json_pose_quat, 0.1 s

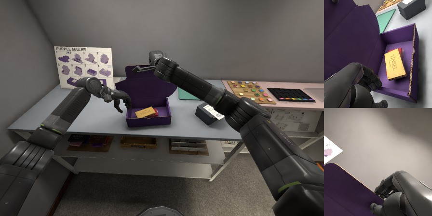R 708 -50 1064, 63 6 -77, 77 7 64, 8, tips 15 35 124, 21 58 126, 4 57 125, -12 56 121, -28 57 110. L 617 121 872, -3 -4 -100, -61 79 -2, 29, tips 15 -24 124, 21 -69 125, 4 -68 125, -12 -70 122, -27 -72 109. Base. Head -8 40. Camera 112 -11 1348, 71 -11 -70, -14 -99 1
{"right": {"position": [0.708, -0.050, 1.064], "rotation": [0.228, 0.635, 0.695, 0.250], "gripper": 0.008, "thumb": [0.015, 0.035, 0.124], "index": [0.021, 0.058, 0.126], "middle": [0.004, 0.057, 0.125], "ring": [-0.012, 0.056, 0.121], "little": [-0.028, 0.057, 0.110]}, "left": {"position": [0.617, 0.121, 0.872], "rotation": [0.019, 0.324, -0.946, 0.016], "gripper": 0.029, "thumb": [0.015, -0.024, 0.124], "index": [0.021, -0.069, 0.125], "middle": [0.004, -0.068, 0.125], "ring": [-0.012, -0.070, 0.122], "little": [-0.027, -0.072, 0.109]}, "base": [0.000, 0.000, 0.000], "head": [-0.139, 0.697]}

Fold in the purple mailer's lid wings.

{"right": {"position": [0.709, -0.050, 1.060], "rotation": [0.227, 0.636, 0.694, 0.249], "gripper": 0.009, "thumb": [0.015, 0.033, 0.124], "index": [0.021, 0.059, 0.125], "middle": [0.004, 0.051, 0.125], "ring": [-0.012, 0.052, 0.121], "little": [-0.027, 0.058, 0.110]}, "left": {"position": [0.616, 0.122, 0.863], "rotation": [0.026, 0.324, -0.946, 0.008], "gripper": 0.034, "thumb": [0.015, -0.025, 0.124], "middle": [0.004, -0.078, 0.129], "ring": [-0.012, -0.069, 0.122]}}
